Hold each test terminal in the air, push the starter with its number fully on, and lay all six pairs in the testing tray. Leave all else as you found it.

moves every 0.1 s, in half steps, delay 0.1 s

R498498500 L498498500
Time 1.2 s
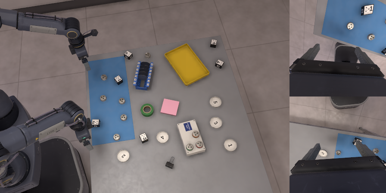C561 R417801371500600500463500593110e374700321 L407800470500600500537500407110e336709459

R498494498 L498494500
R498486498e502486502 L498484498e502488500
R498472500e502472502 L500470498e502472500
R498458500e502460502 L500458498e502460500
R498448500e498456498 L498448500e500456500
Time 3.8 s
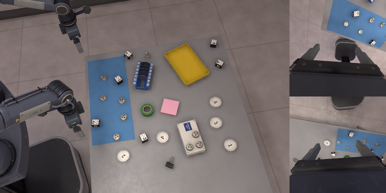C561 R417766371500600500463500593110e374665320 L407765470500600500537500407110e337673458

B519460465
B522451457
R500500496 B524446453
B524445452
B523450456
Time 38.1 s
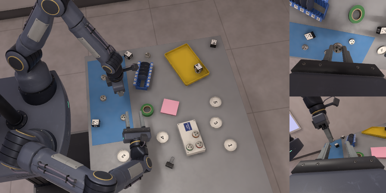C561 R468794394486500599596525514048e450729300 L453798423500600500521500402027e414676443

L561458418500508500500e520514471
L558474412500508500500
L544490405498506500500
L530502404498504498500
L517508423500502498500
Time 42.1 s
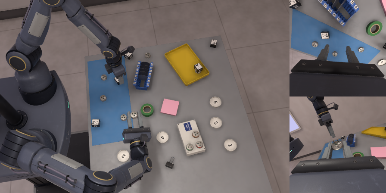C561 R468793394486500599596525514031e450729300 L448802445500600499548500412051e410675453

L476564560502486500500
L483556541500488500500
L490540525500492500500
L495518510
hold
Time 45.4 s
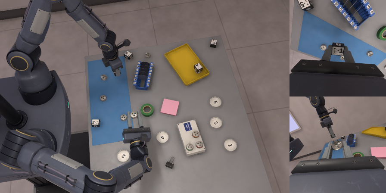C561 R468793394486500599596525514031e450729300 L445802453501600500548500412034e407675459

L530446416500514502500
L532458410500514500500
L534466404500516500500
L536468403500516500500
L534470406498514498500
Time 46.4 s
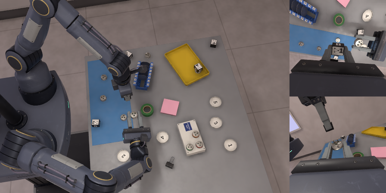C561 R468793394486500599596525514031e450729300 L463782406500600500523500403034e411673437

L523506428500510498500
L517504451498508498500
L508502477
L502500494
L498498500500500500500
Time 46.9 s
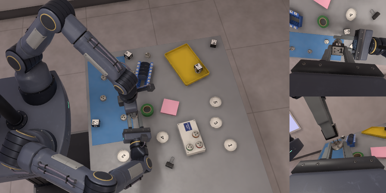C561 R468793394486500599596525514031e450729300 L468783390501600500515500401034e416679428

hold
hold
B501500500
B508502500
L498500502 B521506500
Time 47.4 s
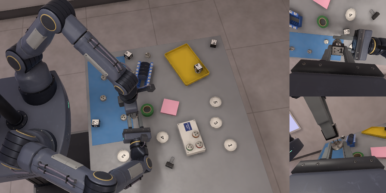C561 R468793394486500599596525514031e450729300 L469783389501600500515500401034e417679428

B536511499
B548515499
B554516499
B556516499
B552515499
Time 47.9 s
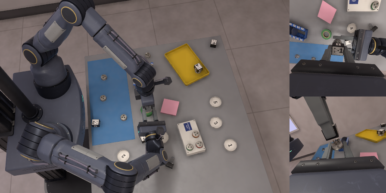C561 R486794403486500599596525514031e468730308 L487783398501600500515500401034e435679436

B545514499
B532510500
B518505500
hold
hold
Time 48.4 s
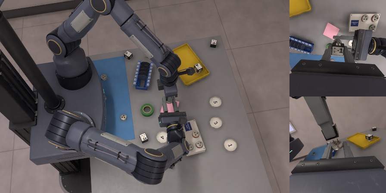C561 R506794411486500599596526513031e487729316 L506783406500600500514500401034e454679444

hold
hold
hold
hold
hold
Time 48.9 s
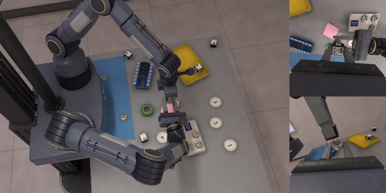C561 R506793411486500599596525513031e487729316 L506783406501600500514500401034e454679444

L498506500500498498500
L498514500502496498500
L498514500502498498500
L498512500
L498510502
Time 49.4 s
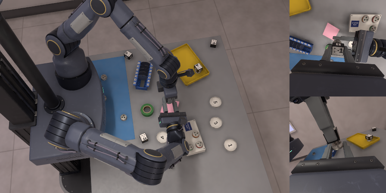C561 R506793411486500599596525513031e487729316 L506785406502600501516501401034e455680443

L498510502
L498508502
hold
hold
L496512502
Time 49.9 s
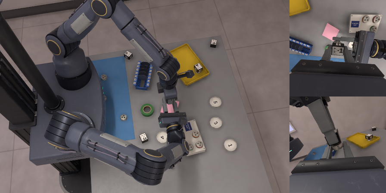C561 R506794411486500599596526513031e487730316 L507787406502600501516501401034e456680442

L496522502
L498528502
L496528502
L496528502
hold
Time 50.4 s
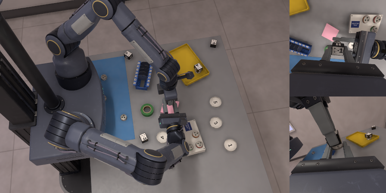C561 R506795410487501599596526512031e487730316 L507789405502600501516500401034e456681442

L496510502
L496496504
L496488502
L496486502
L496490500
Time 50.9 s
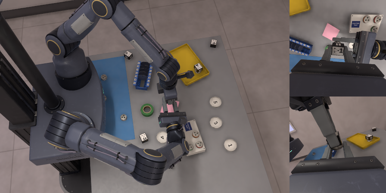C561 R505793411486499599596525513031e487729316 L506788406502600502516501401034e456681442

hold
L498494498
hold
R498498502500500500500
hold
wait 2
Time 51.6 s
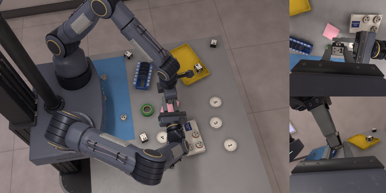C561 R506792411486499599596525514031e487729316 L507787406502600502516501401034e455680442

R498502502498500500517
hold
hold
hold
R496504500500500500500 L498498504
R496502500 L494494524
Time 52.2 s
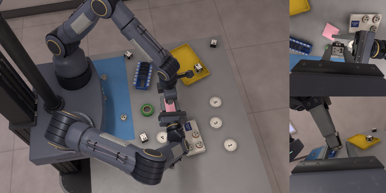C561 R506792411486499599596525514048e487729316 L506787405502600501516501401034e455680442

R498500500 L491492549500498500500
L495490575500496500500
L504494592500494500500
L519504599500492500500
L535516600500488500500
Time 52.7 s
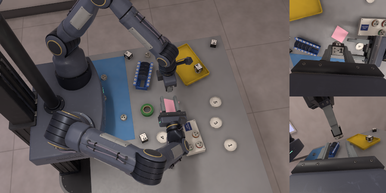C561 R505792411486499599596525514048e487729316 L506786419502600501518500402034e453677451

L547522599500488500500
L549524595500488500500
L551524597502488500500
L549524597502488500500
L549524597500488498500
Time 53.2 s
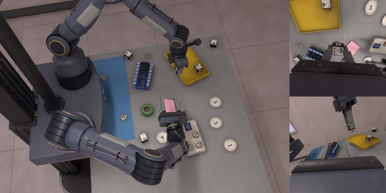C561 R505793411486499599596525514048e487729316 L520792447501600501529501404034e459683462

L549526597500488498500
L549526597500488498500
L549526595500488500500
L544540585500488500500
L537562574500488500500
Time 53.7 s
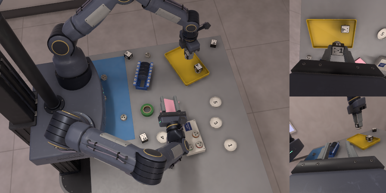C561 R505793411486499599596525514048e487729316 L533799472501600501540501408034e467695472

L523580551500488498500
L512586525500492498500
L503582508500494498500
L500566502
L498546500
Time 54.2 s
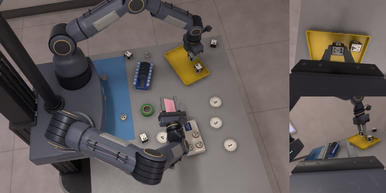C561 R505793411486499599596525514048e487729316 L538820481501600501547500412034e475712477

L498526500
L498510498
L498502498
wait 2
L498500500500500500510
hold
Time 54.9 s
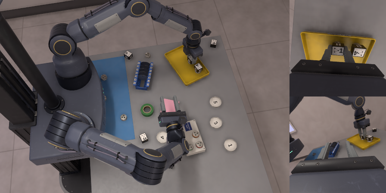C561 R505793411486499599596525514048e487729316 L538825481501600501547500412034e476717477

hold
hold
L498490500
L496468500
L496444500
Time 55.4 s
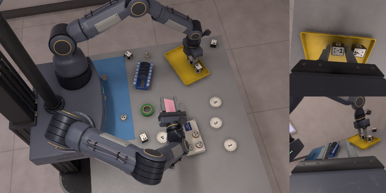C561 R505793411486499599596525514048e487729316 L538825481501600501547500412044e476717477

L496424500
L498422500
L498428500
L498448500
L498472500
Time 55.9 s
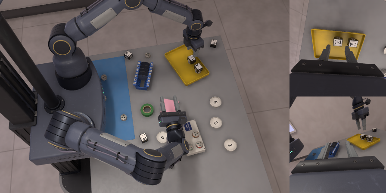C561 R505793411486499599596525514048e487729316 L538808481502600501547500412044e472705476

hold
hold
hold
B494501500
B483504500
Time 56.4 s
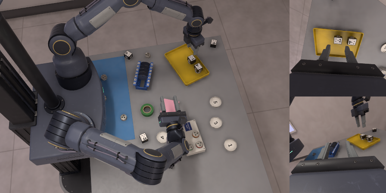C561 R505793411486499599596525514048e487729316 L538804481501600501547500412044e471703476

B469508500
B457511501
B447513501
B440515501
B440515500
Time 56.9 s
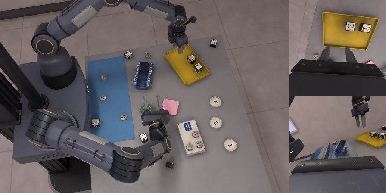C561 R484792413486499599596525514048e469729318 L517804484501600501547500412044e452703479

B443514501
B448513501
B457511501
B469508500
B483504500
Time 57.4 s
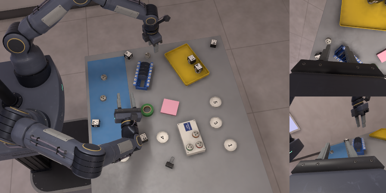C561 R456792417486499599596525514048e440729322 L489804487502600501548500412044e424704482

hold
hold
hold
hold
hold
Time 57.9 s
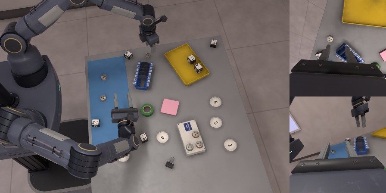C561 R454793417486499599596525514048e436729322 L487805487501600501548500412044e419704482

hold
hold
L469500488500498500500
L438500476500496500500
L413498466500494500500
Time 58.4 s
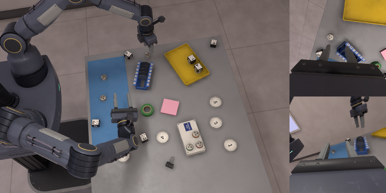C561 R454793417486499599596525514048e436729322 L482805486501600501548500413044e418702482

L403500462500492500500
L397500459498492502500
L399500459498492502500
L399500461500492502500
L399502459500494502500
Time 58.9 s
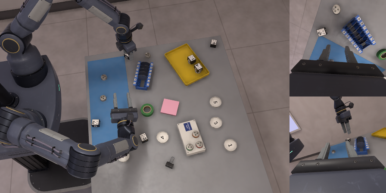C561 R454793417486499599596525514048e436729322 L457805476501600500554500416044e408686479

L399504459500494502500
L399508459498492500500
L405524460498492500500
L413540466500492502500
L438548476500494502500
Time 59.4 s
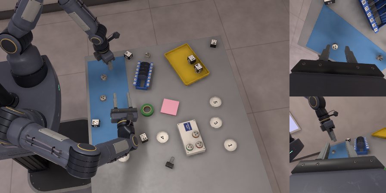C561 R454792417486499599596525514048e436729322 L432809465501600500560500420044e401678472

L461548485
L480530495500498500500
L492510499500498500500
L498498500
hold
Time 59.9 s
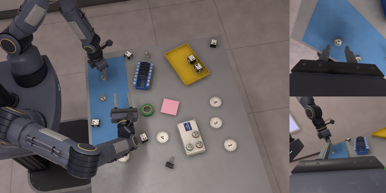C561 R454793417486499599596525514048e436729322 L425817463500600500562500422044e407682466

L500502500
L498522500
L498542500
L498550500
L498546500
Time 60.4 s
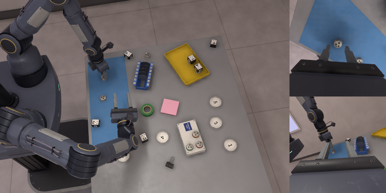C561 R454793417486499599596525514048e436729322 L425823463500600500562500422044e410686466

L498532500
L500518500
L500508500
hold
hold
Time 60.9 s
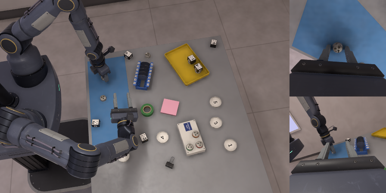C561 R454793417486499599596525514048e436729322 L425829463500600500562500422044e416693464

L498498502500500500474
hold
hold
hold
hold
hold
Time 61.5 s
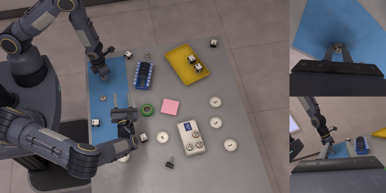C561 R454793417486499599596525514048e436729322 L425829463500600500562500422027e416693465

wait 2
L498470500500502500500
L498440500500504500500
L498414498500512500500
L502404496500518500500
L511402485500522500500
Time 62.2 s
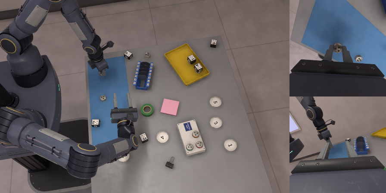C561 R454793417486499599596525514048e436729322 L425816463500600500557500418027e408683466

L522404472500522500500
L537416455500522500500e452466507
L548434441500522500500
L557452430500522502500
L561466424500522500500
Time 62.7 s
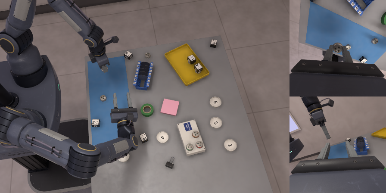C561 R454793417486499599596525514048e436729322 L434794452500600500540500408027e393671468

L563474424498522500500
L563478420498522500500
L558484416500522500500
L552490412500522498500
L538500413500518498500
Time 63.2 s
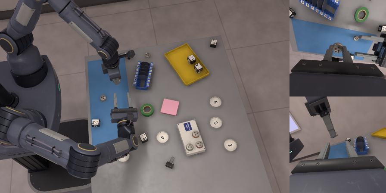C561 R454793417486499599596525514048e436729322 L449789433499600500523500403027e400675459

L522506416498510498500
L512508433
L507506453
L503504478
L498502494500500500500
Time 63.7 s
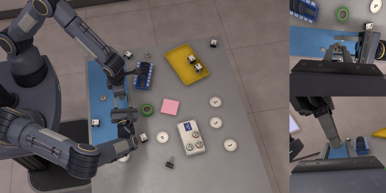C561 R454793417486499599596525514048e436729322 L455790413500600500514500401027e405681448

hold
hold
hold
hold
R498498502500500500470
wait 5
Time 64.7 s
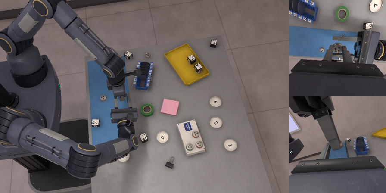C561 R454792417486499599596525514037e436729322 L455791412500600500514500401027e406682447

hold
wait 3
L498498502500500500512
hold
hold
hold
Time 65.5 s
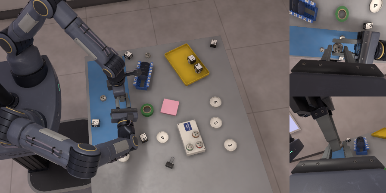C561 R454792417486499599596525514031e436729322 L455791413500600500514500401039e406682447

L498484500
L498456502
L497444522500496500512
L496458558500486500500
L496482590500478500500
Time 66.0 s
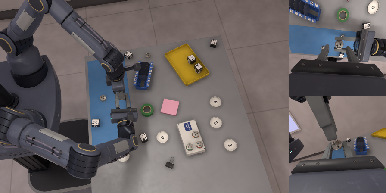C561 R454792417486499599596525514031e436729322 L455782415500600500516500401051e403678450

L497500604500474500500
L499514606500474500500
L499526602500474500500
L499534602500474500500
L497538598500476500500
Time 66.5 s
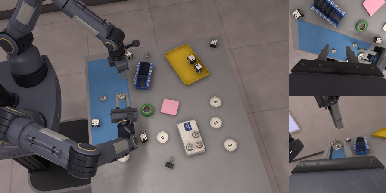C561 R454793417486499599596525514031e436729322 L455785442500600500539500408051e399675462

L497538596500476500500
L497540598500474500500
L499540598500476500500
L499540600502476500500
L499540596502476500500
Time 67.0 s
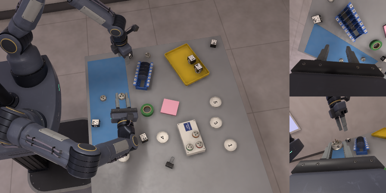C561 R454792417486499599596525514031e436729322 L456796468499600499558500419051e403679472

L498542592500474498500
L496550590500474498500
L498560584500476500500
L498562566500480500500
L499556544500484500500
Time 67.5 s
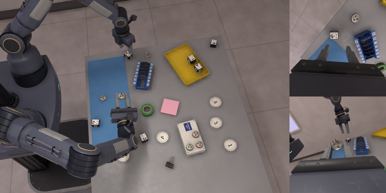C561 R454792417486499599596525514031e436729322 L456810491500600499575500434051e408687483

L498538524502488500500
L499516508
L498502502
L498498500500500498500
hold
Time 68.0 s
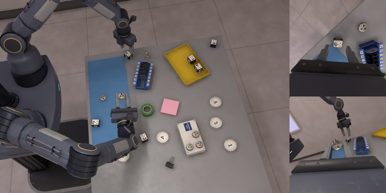C561 R454792417486499599596525514031e436729322 L456817495500600500579500439051e412694486

hold
L498522498498500504500
L498544498499500508500
L498552500
L498546500500500502500
